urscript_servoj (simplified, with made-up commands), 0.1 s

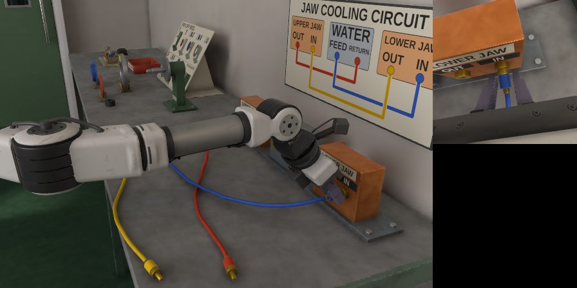R joints 42 92 -90 60 -91 54 4, 1017 -106 928, 60 15 -79, 24 -97 0, 27. Torso joints 599. Base. Camera 693 -759 1334, 12 91 -39, 99 -14 -1
servoj([0.7368, 1.6100, -1.5626, 1.0440, -1.5858, 0.9344, 0.0784])
rq_move(191)
set_torso([0.599])
set_base([0.000, 0.000, 0.0000])

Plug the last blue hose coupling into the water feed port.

servoj([0.7558, 1.6211, -1.5603, 1.0754, -1.5859, 0.9411, 0.0939])
rq_move(171)
set_base([0.000, 0.000, 0.0002])
